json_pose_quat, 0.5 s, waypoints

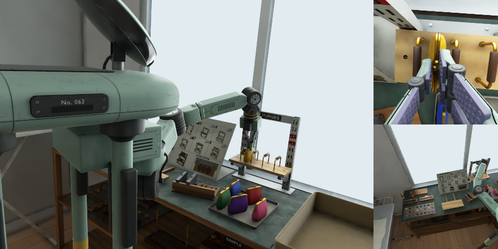R 896 134 977, 28 11 -95, 28 -96 -2, 8. Base. Camera -165 -648 1354, 63 74 -23, 77 -64 6
{"arm": {"position": [0.896, 0.134, 0.977], "rotation": [0.033, -0.979, -0.138, -0.149], "gripper": 0.008}, "base": [0.000, 0.000, 0.000]}

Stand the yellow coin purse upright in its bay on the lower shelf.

{"arm": {"position": [0.896, 0.134, 0.975], "gripper": 0.020}}
